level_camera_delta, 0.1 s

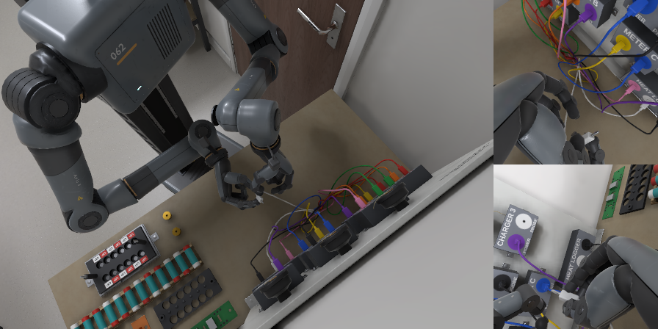R -34 739 165, 93 2 -37, -34 42 -84, 6, tips 16 32 123, 24 56 124, 6 54 124, -13 42 56. L -9 712 175, -44 73 -53, -78 -60 -18, 10, tips 18 -28 108, 26 -65 108, 6 -44 75, -13 -41 67. Base. Camera 911, -7 94 33, 100 8 0

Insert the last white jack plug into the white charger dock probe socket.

R500500500500500500494t504527490i499485493m500486492r500500500 L504496508498499501510t500509500i501491501m500500500r500500499 B500500500
